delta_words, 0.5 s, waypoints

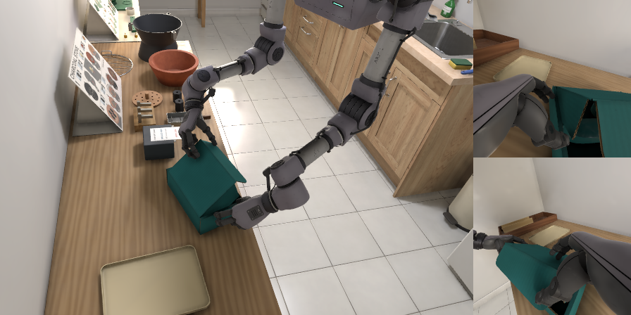R -44 793 918, 55 69 -47, -62 -4 -78, 76, tips 15 2 125, 25 92 125, 5 92 125, -11 40 66, -27 37 59. L 45 864 719, -45 71 55, 72 -7 69, 72, tips 16 -2 124, 24 -89 125, 5 -90 125, -11 -40 66, -27 -37 60. Base. Camera 1748, 5 67 74, 100 -8 0

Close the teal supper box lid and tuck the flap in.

R right 1 down 22 away 1 tipnear 7 cw 5 tipleft 10 close 13t500510500i500493501m500493500r500501495l500501496 L right 3 down 6 away 3 tipnear 1 tipleft 1 close 16t488489499i500501500m500500500r500500500l500500500 B500500500
